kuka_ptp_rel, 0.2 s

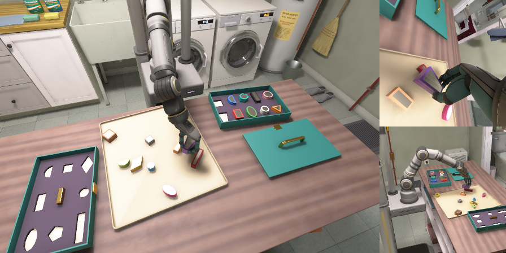R joints 13 24 5 97 29 32 -78, 562 -31 939, 9 -25 -96, 73 67 -10, 18, tips 12 22 104, 20 53 106, 6 52 105. Torso joints 524. Base. Camera 905 -142 1478, -61 21 -76, 31 95 2

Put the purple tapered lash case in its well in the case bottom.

PTP_REL {A1 -1.15, A2 -4.37, A3 2.82, A4 4.61, A5 0.58, A6 0.87, A7 -2.09}
GRIP(3.3)
